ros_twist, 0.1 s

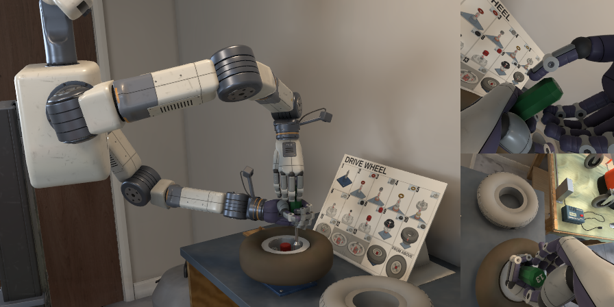R 597 -90 1107, 11 32 -94, -30 -89 -34, 39, tips 15 20 124, 21 74 125, 3 74 125, -12 75 122, -28 76 109. L 611 -146 1053, 23 -97 -3, -97 -23 6, 10, tips 15 -7 124, 19 -31 83, 6 -33 82, -9 -30 79, -18 -32 71. Base. Camera 86 -1429 1562, 24 94 -24, 96 -26 -6

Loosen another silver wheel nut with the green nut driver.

right_twist: {linear: {x: 0.000, y: 0.000, z: 0.000}, angular: {x: 0.00, y: 0.00, z: 0.13}}
right_gripper: {position: 0.037}
right_thumb: {thumb_x: -0.001, thumb_y: 0.026, thumb_z: -0.001}
right_index: {index_x: 0.000, index_y: 0.000, index_z: 0.000}
right_middle: {middle_x: 0.010, middle_y: -0.021, middle_z: 0.000}
right_ring: {ring_x: 0.000, ring_y: -0.030, ring_z: 0.000}
right_little: {little_x: 0.009, little_y: -0.014, little_z: 0.000}
left_twist: {linear: {x: 0.000, y: 0.000, z: 0.000}, angular: {x: 0.00, y: 0.00, z: 0.00}}
left_gripper: {position: 0.010}
left_thumb: {thumb_x: 0.000, thumb_y: 0.000, thumb_z: 0.000}
left_index: {index_x: 0.000, index_y: 0.000, index_z: 0.000}
left_middle: {middle_x: 0.000, middle_y: 0.000, middle_z: 0.000}
left_ring: {ring_x: 0.000, ring_y: 0.000, ring_z: 0.000}
left_little: {little_x: 0.000, little_y: 0.000, little_z: 0.000}
cmd_vel: {linear: {x: 0.000, y: 0.000}, angular: {z: 0.00}}
